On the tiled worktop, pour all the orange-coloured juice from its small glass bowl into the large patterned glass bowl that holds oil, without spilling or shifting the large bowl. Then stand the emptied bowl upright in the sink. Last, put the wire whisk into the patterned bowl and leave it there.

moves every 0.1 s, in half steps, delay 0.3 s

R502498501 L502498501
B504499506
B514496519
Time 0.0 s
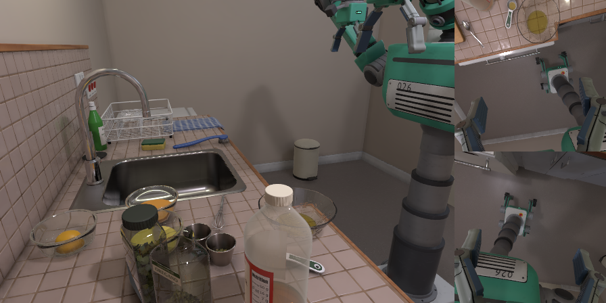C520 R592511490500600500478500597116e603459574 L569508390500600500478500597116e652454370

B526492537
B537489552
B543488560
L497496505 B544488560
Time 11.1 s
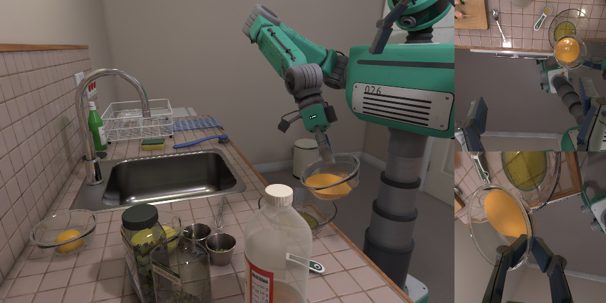C520 R557570413524584451546535582005e529488515 L568508365500600500453500588116e654454367

R494490501499500473500e474566513
R492492502500500475500e480562509
R493492504500500475500e484556508
R492490502500500475500e487550505
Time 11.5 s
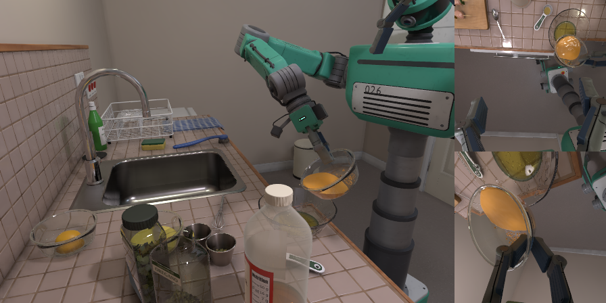C520 R556568413541577451552525582005e522501520 L568508364500600500453500588116e654454367

R492492502502500475500e490550501
R490494502502498475500e491552498
R490494502502498475500e493550498
R490494501502498475500e496550491
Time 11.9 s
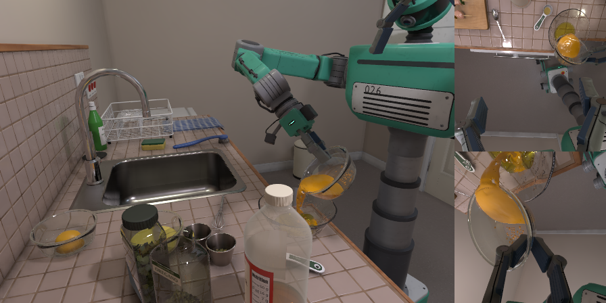C520 R554567413554569452555514582005e518512523 L568508365500600500453500588116e654454367

R488494501502498475500
R488494501502498475500
R486496502501496473500
R486496502503496472500
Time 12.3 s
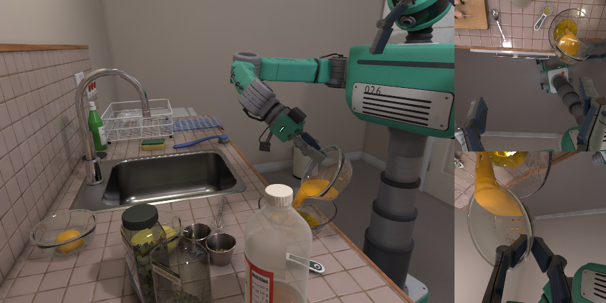C520 R552566413567558455555501583005e517522522 L568508365500600500453500588116e654454367

R484494502503496470500
R484492500502496468500
R482490501502496467500
R480488501502496467500e511550468
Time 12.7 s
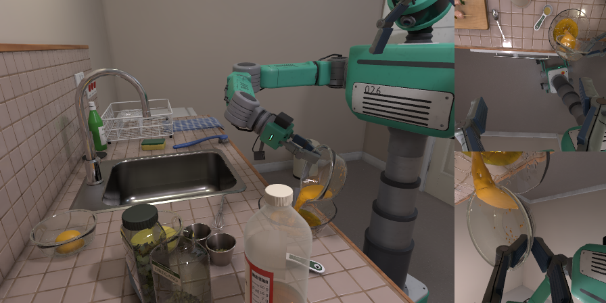C520 R548566413579545458552488585005e517530520 L568508365500600500453500588116e654454367

R480490501501494465500
R478492502501494463500
R479494499501496463500
R479494499501498465500
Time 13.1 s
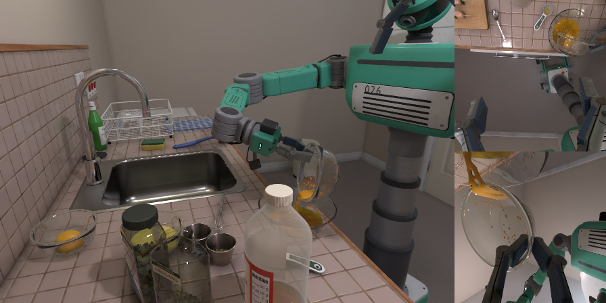C520 R543565412589524461545475586005e518539516 L568508365500600500453500588116e654454367

R482494501502496468500
R484494502501496473500
R490496502501498481500
R497496503499500488500
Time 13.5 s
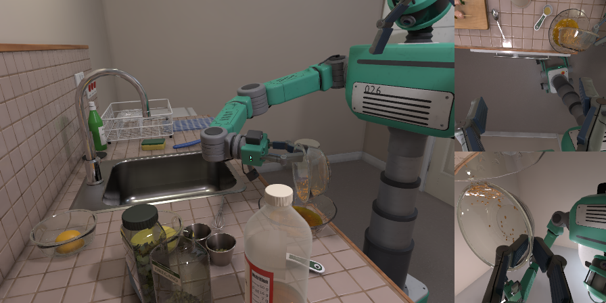C520 R538564412593500464534463587005e522548509 L568508364500600500453500588116e654454367

hold
R501496504500500498500
hold
hold
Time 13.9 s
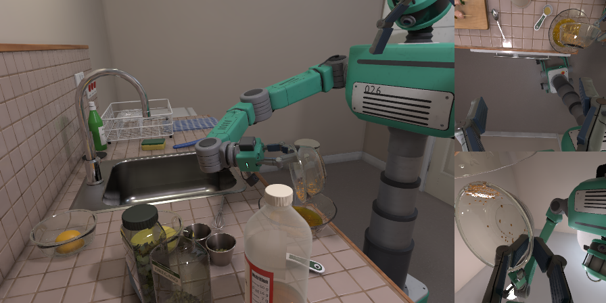C520 R536564412593489465528459587005e524552505 L568508364500600500453500588116e654454367

hold
hold
hold
hold
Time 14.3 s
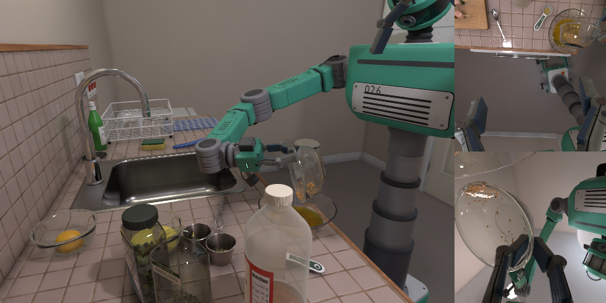C520 R536564412593489465527459587005e524552505 L568508364500600500453500588116e654454367

R503496503
hold
R505494503499500504500
R509494504499502511500
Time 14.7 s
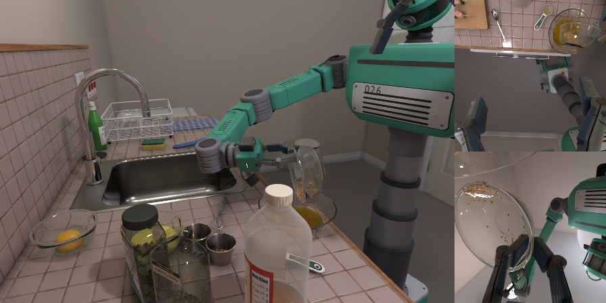C520 R536564412593489465527459587005e524552505 L568508364500600500453500588116e654454367

R516494504499502519500
R520494507498502525500
R524492506496502532500e486468524
R523490509495504536500e484466525
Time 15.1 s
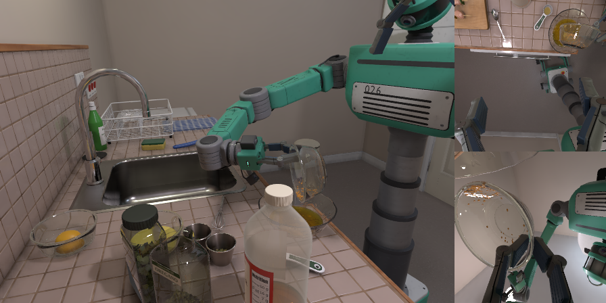C520 R537564412593494465530460587005e524551506 L568508364500600500453500588116e654454367

R515492511497504536500
R501492518495502536500
R483498531495500536500
R461500543495498536500
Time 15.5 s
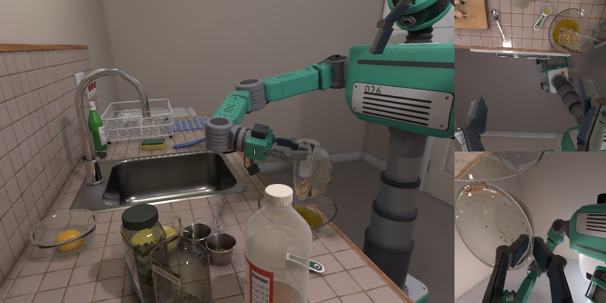C520 R541563412591516463541470586005e520544512 L568508364500600500453500588116e654454367

R442502554493496537500
R430504559490494535500e490472535
R425506562492494535500e492482535
R425506562493494537500
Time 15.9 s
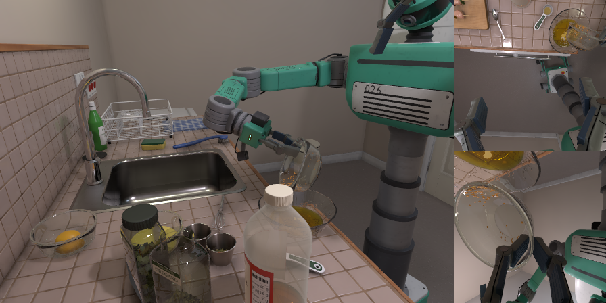C520 R536564419584539462547485587005e517534520 L568508364500600500453500588116e654453367

R423504563493494537500
R423508563492494535500
R420510566492494535500e497490536
R418514568492494535500e497496538
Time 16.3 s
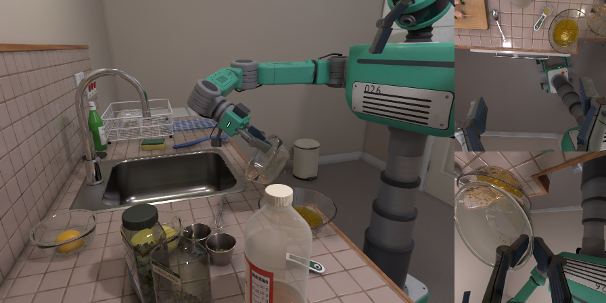C520 R520565432572558463545502589005e515528529 L568508365500600500453500588116e654453367

R418516568491496531500e499494537
R418518568491496529500e501498537
R420520566493496529500e503504534
R422520565492496527500e502506531
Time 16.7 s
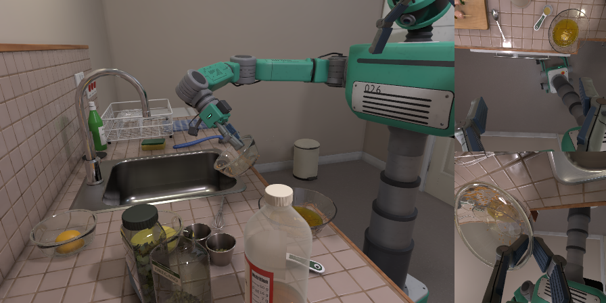C520 R503569446558572462538517591005e515524539 L568508365500600500453500588116e654453367

R420522566492496527500e500508525
R422524565492496527500e500516523
R424528565494496526500
R425536562494496526500
